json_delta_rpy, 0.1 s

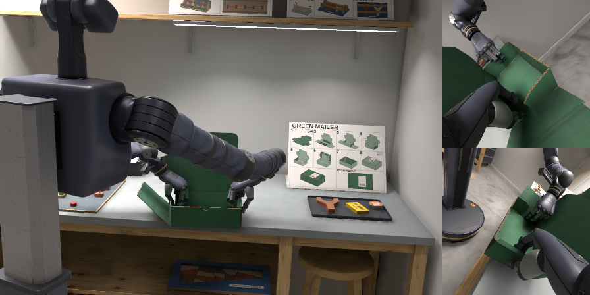R 592 -236 897, -1 6 -100, -37 93 6, 6, tips 15 35 123, 22 55 123, 4 56 123, -11 43 55, -22 42 51. L 534 -14 883, 9 4 -100, -33 94 0, 0, tips 17 -39 124, 25 -52 126, 6 -49 123, -10 -43 55, -22 -42 51. Base. Camera -881 -865 1504, 88 42 -23, 44 -90 3

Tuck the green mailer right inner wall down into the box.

{"right": {"position": {"x": -0.3, "y": 0.1, "z": -0.7}, "rotation": {"roll": -2.7, "pitch": -1.1, "yaw": -0.2}, "grip": 0.00}}
